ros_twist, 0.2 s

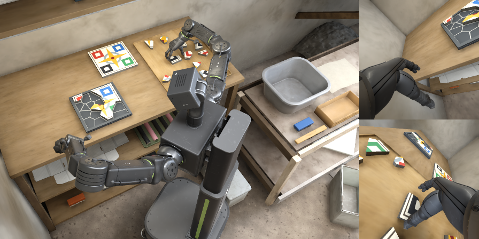R 442 -575 49, 1 1 -100, 58 82 1, 81, tips 13 -8 104, 20 87 105, 6 88 105, -8 33 55, -18 33 50. L 519 268 111, 0 -1 -100, -98 18 0, 79, tips 13 7 104, 20 -85 106, 5 -85 105, -8 -34 55, -18 -33 50. Base. Camera -242 790 1492, 25 -54 -80, -87 -48 6

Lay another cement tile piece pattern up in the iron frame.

right_twist: {linear: {x: 0.002, y: -0.007, z: 0.002}, angular: {x: -0.01, y: -0.02, z: 0.04}}
right_gripper: {position: 0.081}
right_thumb: {thumb_x: 0.000, thumb_y: 0.000, thumb_z: 0.000}
right_index: {index_x: 0.000, index_y: 0.000, index_z: 0.000}
right_middle: {middle_x: 0.000, middle_y: 0.000, middle_z: 0.000}
right_ring: {ring_x: 0.000, ring_y: 0.000, ring_z: 0.000}
right_little: {little_x: 0.000, little_y: 0.000, little_z: 0.000}
left_twist: {linear: {x: 0.000, y: 0.000, z: 0.000}, angular: {x: 0.00, y: 0.00, z: 0.00}}
left_gripper: {position: 0.079}
left_thumb: {thumb_x: 0.000, thumb_y: 0.000, thumb_z: 0.000}
left_index: {index_x: 0.000, index_y: 0.000, index_z: 0.000}
left_middle: {middle_x: 0.000, middle_y: 0.000, middle_z: 0.000}
left_ring: {ring_x: 0.000, ring_y: 0.000, ring_z: 0.000}
left_little: {little_x: 0.000, little_y: 0.000, little_z: 0.000}
cmd_vel: {linear: {x: 0.000, y: 0.000}, angular: {z: 0.00}}
